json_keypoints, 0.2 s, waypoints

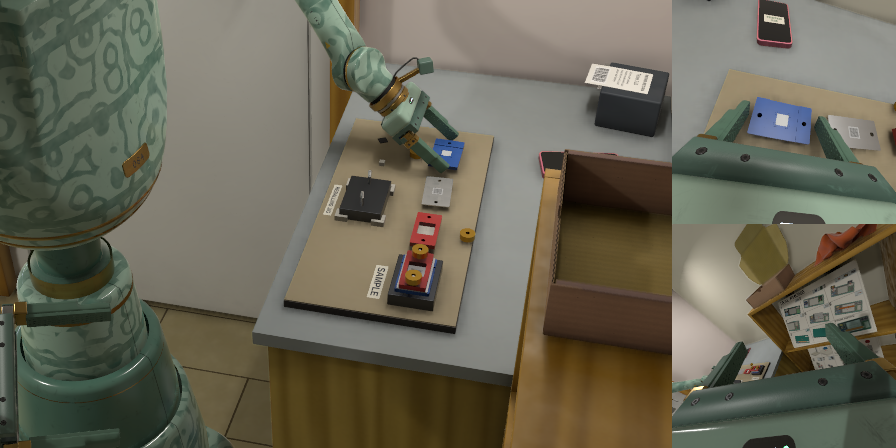R 407 -446 384, 80 60 -10, 52 -76 -37, 110. L 422 516 37, 75 13 -65, 17 -99 0, 91. Base. Camera 860 -967 1071, -31 72 -62, 92 40 1
{"right": {"points": [311.3, -517.4, 395.9, 372.9, -396.3, 408.4, 441.1, -495.7, 359.8]}, "left": {"points": [331.6, 501.2, 115.4, 430.7, 461.4, 37.4, 412.4, 571.2, 37.4]}, "base": [0.0, 0.0, 0.000]}

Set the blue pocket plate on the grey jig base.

{"right": {"points": [311.2, -517.6, 395.9, 372.8, -396.4, 408.4, 441.0, -495.9, 359.8]}, "left": {"points": [331.1, 501.8, 115.8, 430.2, 462.9, 37.8, 412.1, 570.9, 37.9]}, "base": [-0.1, 0.0, 0.000]}
